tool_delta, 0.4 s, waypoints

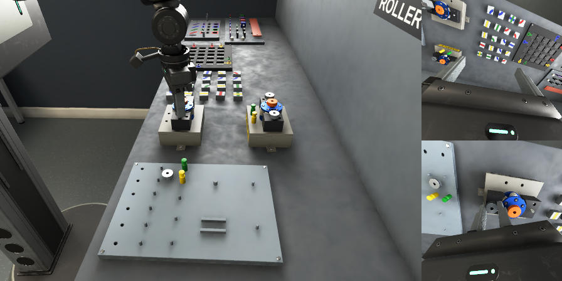R -85 360 591, 0 100 0, -32 0 95, 24. L -14 117 875, 0 100 0, -3 0 100, 110. Base. Camera 449, -1 62 79, 100 2 0

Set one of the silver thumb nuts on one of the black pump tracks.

R500500501500500499515 L500500500 B500500500
